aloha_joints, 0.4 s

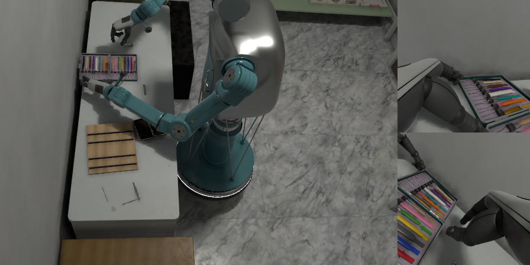R joints 65 57 -68 124 30 -72 67, 521 -228 261, 14 1 -99, 99 3 14, 6, tips 30 38 124, 15 74 127, 6 43 82. L joints 42 9 -39 74 49 -31 39, 612 -40 199, 4 -82 -57, -100 1 -8, 96, tips 15 12 123, 21 -106 124, 4 -106 125. Torso joints 256. Base. Camera 435 1192 1598, -15 -56 -82, -99 7 13
[0.736, 0.165, -0.681, 1.287, 0.857, -0.546, 0.672, 1.00, 0.015, 0.012, 0.123, 0.021, -0.106, 0.124, 0.004, -0.106, 0.125, 1.127, 1.003, -1.194, 2.160, 0.519, -1.254, 1.162, 0.06, 0.030, 0.038, 0.124, 0.015, 0.074, 0.127, 0.006, 0.043, 0.082, 0.256, 0.000, 0.000, 0.000]

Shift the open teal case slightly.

[0.736, 0.166, -0.681, 1.287, 0.858, -0.547, 0.672, 1.00, 0.015, 0.012, 0.123, 0.021, -0.106, 0.124, 0.004, -0.106, 0.125, 1.127, 1.004, -1.194, 2.161, 0.518, -1.254, 1.162, 0.25, 0.055, 0.105, 0.074, 0.026, 0.140, 0.101, 0.005, 0.149, 0.106, 0.256, 0.000, 0.000, 0.000]
